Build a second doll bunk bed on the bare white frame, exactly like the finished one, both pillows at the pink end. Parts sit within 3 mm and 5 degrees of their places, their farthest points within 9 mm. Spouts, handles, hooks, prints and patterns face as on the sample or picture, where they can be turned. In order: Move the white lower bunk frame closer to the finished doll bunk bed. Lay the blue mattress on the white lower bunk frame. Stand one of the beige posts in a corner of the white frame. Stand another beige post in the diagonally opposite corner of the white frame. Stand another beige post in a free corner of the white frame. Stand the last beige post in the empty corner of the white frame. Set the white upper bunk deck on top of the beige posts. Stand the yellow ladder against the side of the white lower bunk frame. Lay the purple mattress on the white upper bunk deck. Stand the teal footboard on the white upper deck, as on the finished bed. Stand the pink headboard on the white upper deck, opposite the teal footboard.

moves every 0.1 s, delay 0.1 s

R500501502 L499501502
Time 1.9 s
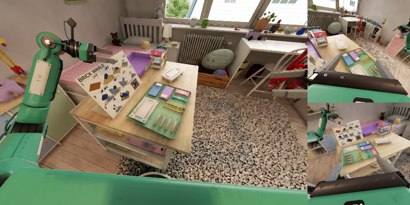C547 R598552320427543553559499581110e648604240 L450553375589535530534495406110e368599304 E504547

L499498501
L499492500
L500484498
L500477497
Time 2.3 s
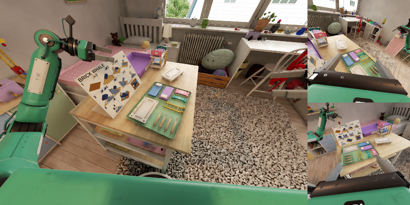C547 R598552320428543553559499581110e648604240 L450548375589535530534495406110e368597305 E504547

L499478497
L499482498
L499489499
hold
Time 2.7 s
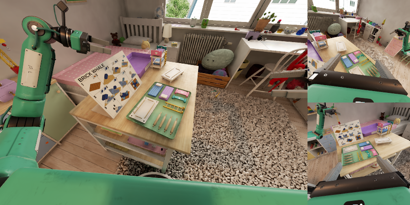C547 R598552320428543553559499581110e648604240 L450540373589535530534495406110e368592308 E504547

hold
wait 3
L499502503
L499503504
hold
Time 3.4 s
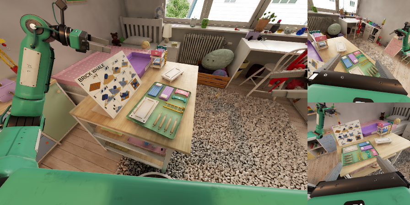C547 R598552320428543553559499581110e648604240 L449540373589535530534495406110e368593308 E504547

hold
hold
B500501503
B501502512
B503505525
